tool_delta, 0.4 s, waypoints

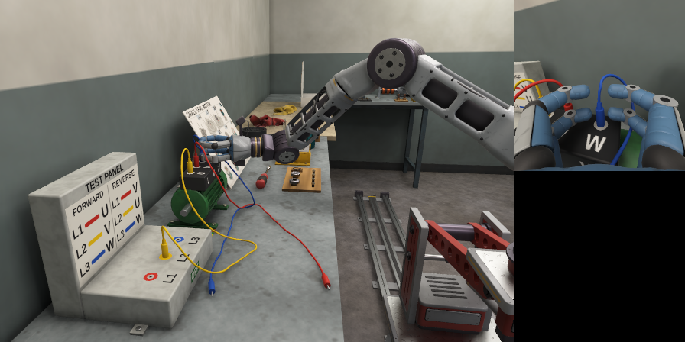R -171 269 1012, -99 -2 -10, -10 4 99, 22, tips 19 -19 130, 18 19 130, -18 19 130, -18 -19 130. Base. Camera 458, 0 32 95, 100 1 0

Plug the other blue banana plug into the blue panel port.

R512473460495491505508t500496500i500504500m500504500r500496500 B500500500
